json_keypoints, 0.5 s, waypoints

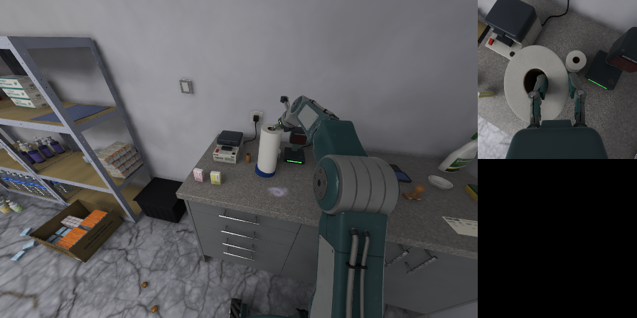R 728 69 257, 65 30 -70, 42 -91 0, 29. Camera 29 165 587, 79 10 -60, 12 -99 0
{"arm": {"points": [650.4, 33.2, 340.5, 718.2, 91.7, 256.9, 738.8, 46.7, 256.7]}}

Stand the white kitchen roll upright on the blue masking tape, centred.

{"arm": {"points": [648.5, 32.8, 336.5, 718.0, 87.4, 252.9, 734.9, 50.6, 252.7]}}
